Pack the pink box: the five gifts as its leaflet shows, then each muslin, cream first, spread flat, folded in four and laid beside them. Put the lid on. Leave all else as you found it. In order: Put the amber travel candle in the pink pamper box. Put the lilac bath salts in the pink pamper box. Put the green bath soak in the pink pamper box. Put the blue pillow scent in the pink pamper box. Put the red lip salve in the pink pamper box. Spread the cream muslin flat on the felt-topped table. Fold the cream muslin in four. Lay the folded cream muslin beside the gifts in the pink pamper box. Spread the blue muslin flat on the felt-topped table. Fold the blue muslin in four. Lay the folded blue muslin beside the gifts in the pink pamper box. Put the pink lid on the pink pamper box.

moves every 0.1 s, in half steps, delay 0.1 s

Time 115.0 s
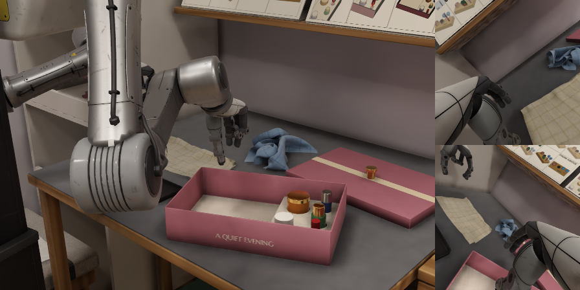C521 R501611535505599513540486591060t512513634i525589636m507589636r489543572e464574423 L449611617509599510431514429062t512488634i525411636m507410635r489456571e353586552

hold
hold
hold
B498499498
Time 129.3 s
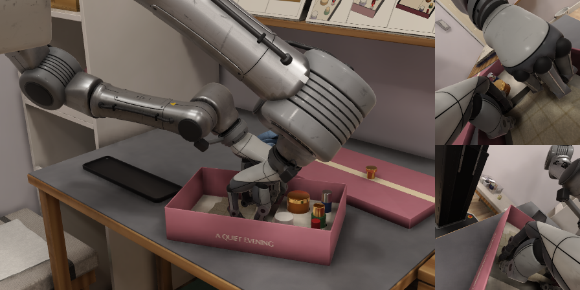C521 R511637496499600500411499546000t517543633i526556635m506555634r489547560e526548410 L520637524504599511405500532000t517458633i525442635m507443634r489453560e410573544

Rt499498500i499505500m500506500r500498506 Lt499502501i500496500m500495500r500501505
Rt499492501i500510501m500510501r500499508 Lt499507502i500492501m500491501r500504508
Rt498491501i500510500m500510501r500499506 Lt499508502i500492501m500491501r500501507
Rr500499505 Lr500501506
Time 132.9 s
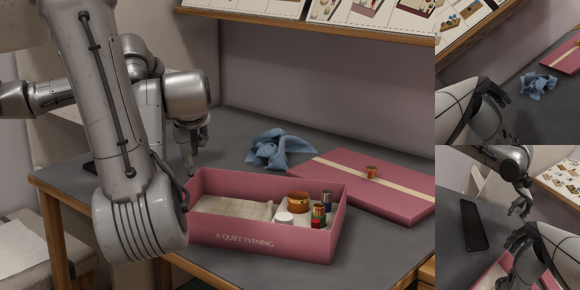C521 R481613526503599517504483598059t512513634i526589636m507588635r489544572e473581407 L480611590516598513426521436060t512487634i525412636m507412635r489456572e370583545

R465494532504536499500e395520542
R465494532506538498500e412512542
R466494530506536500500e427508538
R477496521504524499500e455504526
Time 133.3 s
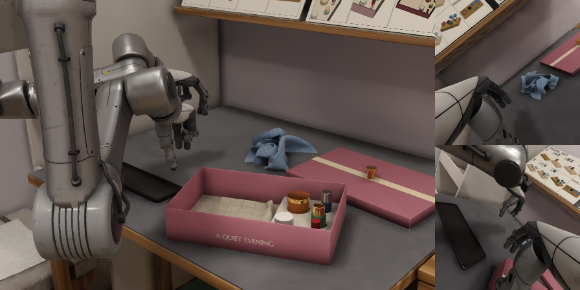C521 R474612533506598519530480593059t512513634i526589636m507588635r489544572e452586415 L480611590516598514426521436060t512487634i525412636m507412635r489456572e370583545

Re483500513
hold
hold
hold
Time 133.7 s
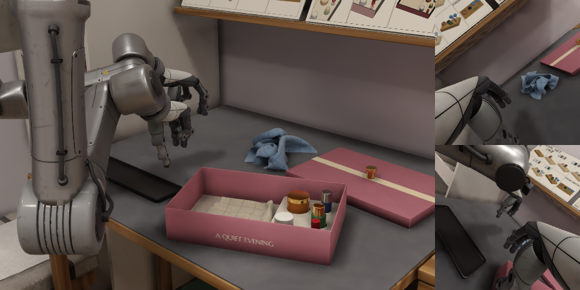C521 R473611535508598519536479591059t512513634i526589636m507588635r489544572e446586418 L480611590516598514426521436060t512487634i525412636m507412635r489456572e370583545

R498498499
hold
R498498501 L498496499
R498500501
L499498498
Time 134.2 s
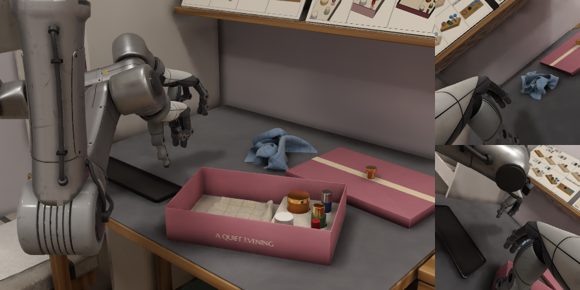C521 R472611535508598519536479591059t512513634i526589636m507588635r489544572e446586418 L480611590516598514426521436060t512487634i525412636m507412635r489456572e370583545

hold
hold
B503500504
B513502516
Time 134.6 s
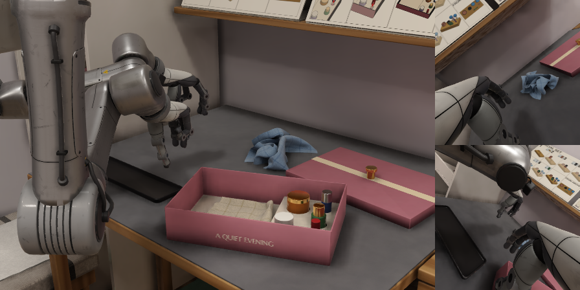C521 R472611535508598519536479591059t512513634i526589636m507588635r489544572e446586419 L480611590516598514426521436060t512487634i525412636m507412635r489456572e370583545

B527506533
B538508546
B543509551
B538508546
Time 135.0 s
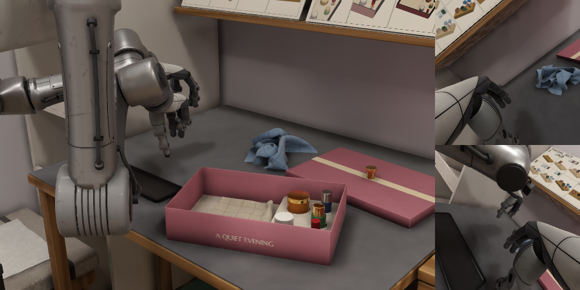C521 R471611552506598520527479594059t512513634i526589636m507588635r489544572e455586431 L473611608514598516433521429060t512487634i525412636m507412635r489456572e369583551

B527506533
B512502516
hold
hold
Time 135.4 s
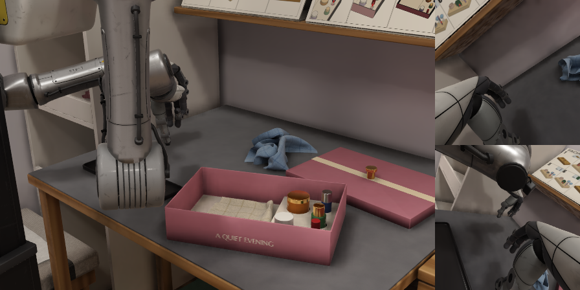C521 R468612567505598520519480596059t512513634i526589636m507588635r489544572e463586447 L466612623513598516439521423060t512487634i525412636m507412635r489456572e366583557

R503498497
hold
hold
hold
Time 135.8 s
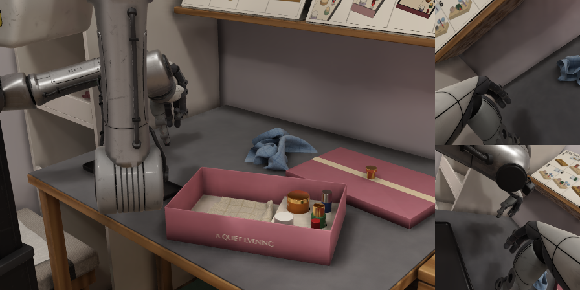C521 R469611566505598520519479596059t512513634i526589636m507588635r489544572e464586447 L466611622513598516439521423060t512487634i525412636m507412635r489456572e366583557

hold
hold
hold
R507500502
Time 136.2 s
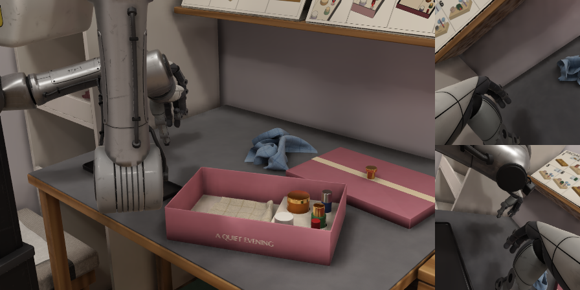C521 R468611566505598520519479596059t512513634i526589636m507588635r489544572e464586447 L466611621513598517439521424060t512487634i525412636m507412635r489456572e366583557

R542504518504502499500e566500514
R581508532506506498500e603498522
R603510539508508498500e594496529
R605510538508508498500e567494528 L507500494
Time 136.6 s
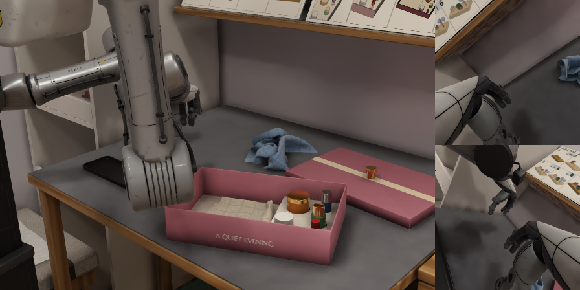C521 R479613571506597523522477595059t512513634i526589636m507588635r489544572e475586449 L466611622513598517439521424060t512487634i525412636m507412635r489456572e366583557

R601508539508508498500 L534506481503504497500e515496509
R601508539508508498500 L566514468507506494500e528492521
R604510541510508497500 L585520461506508492500e537490532
R606510540509508496500 L589520460506510492500e544488534
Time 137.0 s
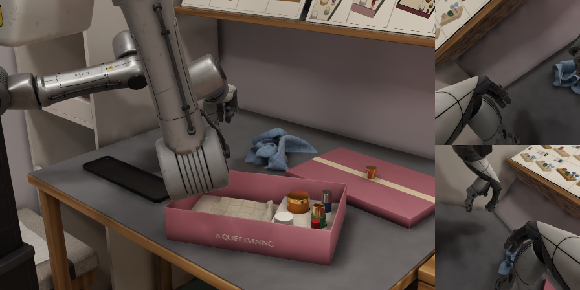C521 R501615580508596527527472592059t512513634i526589636m507588635r489544572e487585456 L476613618516597519438525426060t512487634i525412636m507412635r489456572e369582559

R604508541509508496500 L589520460508510492500e546480542
R601508539509508496500 L587520461508508492500e552480534
R601508539507508496500 L585520461506508492500e562488508
R601510539508508498500 L587520461506510492500e569494486
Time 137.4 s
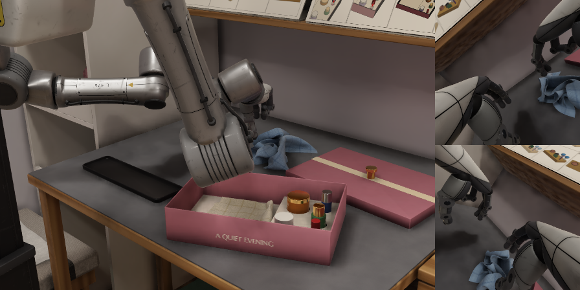C521 R523617589512594532531466589059t512513634i526589636m507588635r489544572e496582463 L495618610522595523435532431060t512487634i525412636m507412635r489456572e379579566

R601510539510508497500 L588520458506510492500e573494479
R602510541509508496500 L589518460508510490500e574490476
R600508542507508496500 L587518461508508490500e576484476
R593508538507508496500 L579518463506508492500e575478486
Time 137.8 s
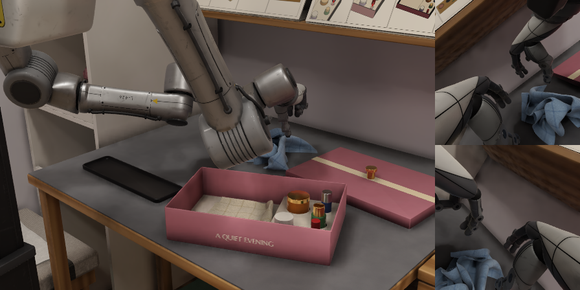C521 R545620599515592536535461585059t512513634i526589636m507588635r489544572e504579473 L514622603528592527432539438060t512487634i525412636m507412635r489456572e394578563

R558504522 L549512475503506495500e549482497
R519500508
hold
L494496500
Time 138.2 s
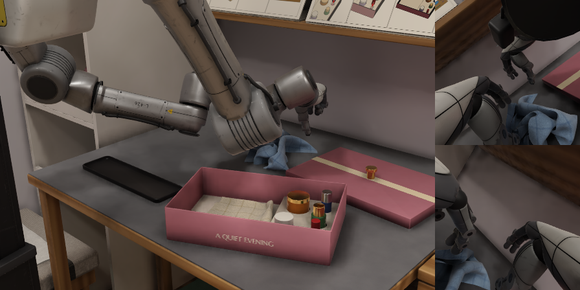C521 R556621603517591538537458583059t512513634i526589636m507588635r489544572e508576481 L523625599531591528431542440060t512487634i525412636m507412635r489456572e404575561

hold
hold
R501500502 L501500502
R499500502 L499498502
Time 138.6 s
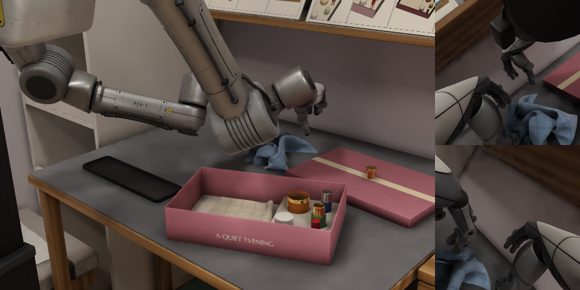C521 R556621603517591538537458583059t512513634i526589636m507588635r489544572e508576481 L523625599532591527431542440060t512487634i525412636m507412635r489456572e404575561

hold
L496496501
hold
hold
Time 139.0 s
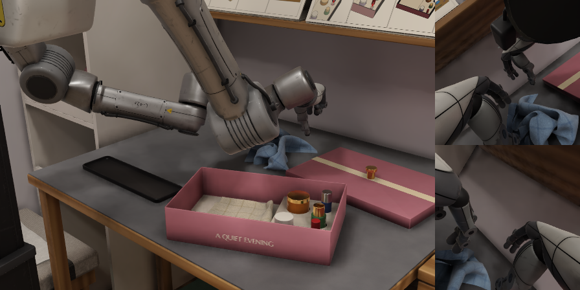C521 R556621603517591538537458583059t512513634i526589636m507588635r489544572e508576482 L523625599532591527431542440060t512487634i525412636m507412635r489456572e404575561

R496496499 L493532498e507496502
L489560497502500499500e511492511
R496496499 L489562499e515490510
R494496500 L492544500e516488512
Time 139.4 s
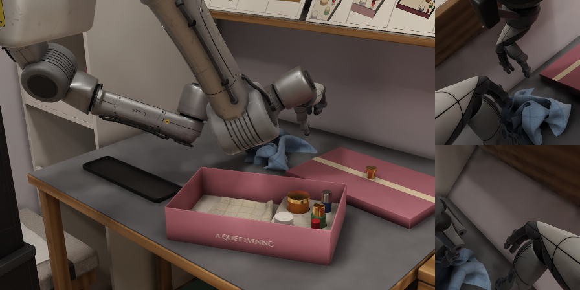C521 R556621603517591538537458583059t512513634i526589636m507588635r489544572e508576482 L522633599532591528431542441060t512487634i525412636m507412635r489456572e404574562

R481502507502496501500 L484524500e499492519
R466510519502492501500 L469508502e477502521
R442520538500486500500 L444504507e447514518
R421526554499480498500 L423502508
